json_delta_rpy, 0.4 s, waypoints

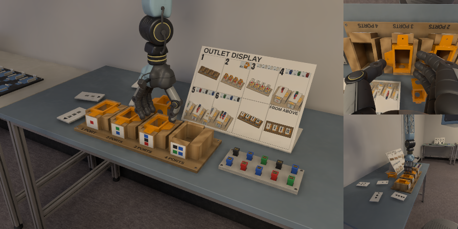R 541 -132 104, 1 -3 -100, -19 98 -3, 75, tips 0 -51 176, 30 48 178, 0 48 178, -30 48 178. Camera -120 -791 577, 66 60 -46, 68 -74 1

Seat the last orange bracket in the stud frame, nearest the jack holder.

{"arm": {"position": {"x": 24.8, "y": 21.2, "z": 11.0}, "rotation": {"roll": 0.0, "pitch": 0.4, "yaw": -27.8}, "grip": 0.50, "thumb": {"thumb_x": 0.0, "thumb_y": -0.4, "thumb_z": 0.0}, "index": {"index_x": 0.0, "index_y": -0.1, "index_z": 0.0}, "middle": {"middle_x": 0.0, "middle_y": 0.4, "middle_z": 0.0}, "ring": {"ring_x": 0.0, "ring_y": 0.4, "ring_z": 0.0}}}
